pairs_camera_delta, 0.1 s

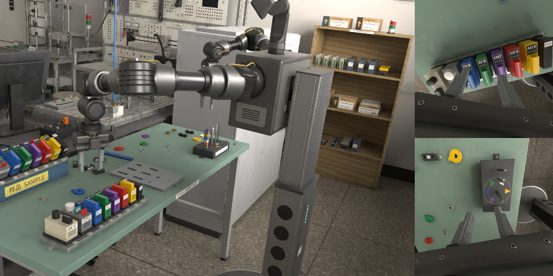R -4 -167 2171, -9 95 31, 96 17 -24, 39. L -399 97 1429, -10 94 31, 84 -9 54, 54. Base. Camera 761, 9 -95 -31

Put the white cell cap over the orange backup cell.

R: position x=+0 y=+0 z=+0 | L: position x=+24 y=-46 z=+46 rotation rx=-0.3 ry=+0.1 rz=-0.3 grip=+26 | base forward=+0 left=+0 turn_left=+0.0
